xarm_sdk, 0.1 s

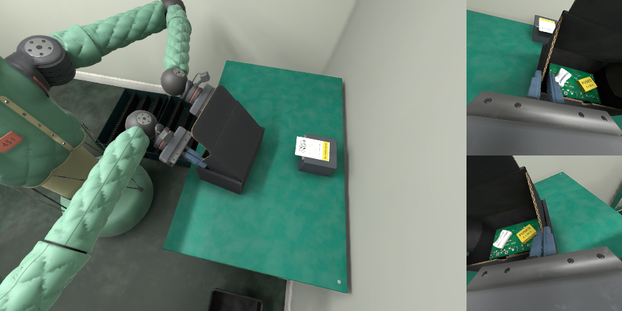R 729 176 118, 89 5 -45, 4 -100 -3, 1. L 715 372 118, 89 8 -44, 10 -99 3, 13. Base. Camera 937 -53 733, -20 42 -88, 90 44 1
right.set_servo_cartesian([728.7, 176.0, 118.3, -176.4, -63.4, -1.1])
right.set_gripper_position(11)
left.set_servo_cartesian([715.3, 372.0, 117.7, 176.7, -63.6, 8.5])
left.set_gripper_position(103)
base.move(0.0, 0.0, 0.0)

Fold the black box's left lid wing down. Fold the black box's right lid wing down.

right.set_servo_cartesian([727.9, 176.3, 117.7, -176.9, -63.2, -0.7])
right.set_gripper_position(0)
left.set_servo_cartesian([714.8, 371.6, 117.7, 176.5, -63.1, 8.7])
left.set_gripper_position(104)
